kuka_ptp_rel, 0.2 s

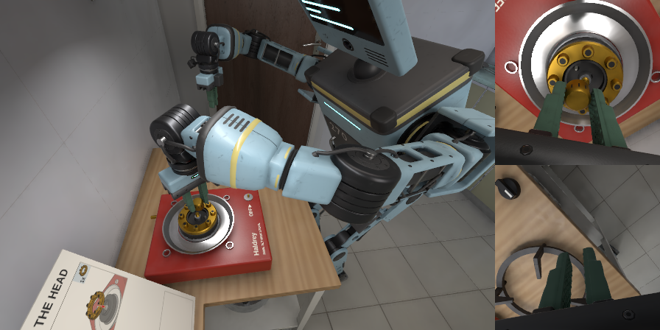R joints 141 58 -93 102 -76 102 -93, 492 -330 1018, -1 -1 -100, -66 -75 1, 14. L joints 134 13 -94 57 102 -96 157, 634 107 990, -1 -1 -100, 92 40 -1, 27. Torso joints 358. Base. Camera 627 474 1415, -24 -71 -67, -94 33 -2

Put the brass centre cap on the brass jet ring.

R: PTP_REL {A1 0.02, A2 0.05, A3 0.01, A4 0.07, A5 0.01, A6 0.01, A7 0.02}
L: PTP_REL {A1 -0.73, A2 -0.49, A3 -0.41, A4 -1.57, A5 -0.78, A6 0.59, A7 1.19}
L: GRIP(1.1)
